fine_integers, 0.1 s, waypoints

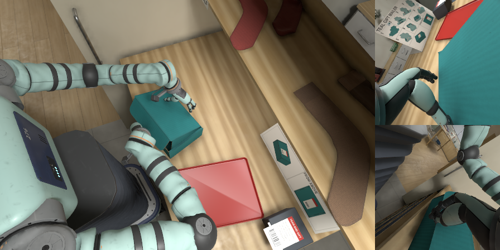R 311 25 107, 19 -1 -98, 4 100 0, 0, tips 12 44 102, 21 38 103, 3 42 106. L 502 64 98, -12 17 -98, -67 71 20, 81, tips 8 24 97, 18 -89 104, 3 -89 105. Base. Camera 281 -315 912, 23 33 -92, 85 -53 2
31147,2485,10665,558,29447,-47,0,1195,4377,10197,2065,3793,10300,306,4195,10565,50161,6357,9768,11341,-28617,-3091,8060,840,2367,9662,1830,-8892,10397,338,-8926,10524,0,0,0

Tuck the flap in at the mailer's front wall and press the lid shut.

31639,2689,11131,564,29348,20,0,784,3723,10409,2222,4127,10283,293,4193,10477,49894,6429,7969,11557,-28684,-2126,8060,2912,-2033,10658,1834,-8954,10349,343,-8944,10522,4,-22,-13
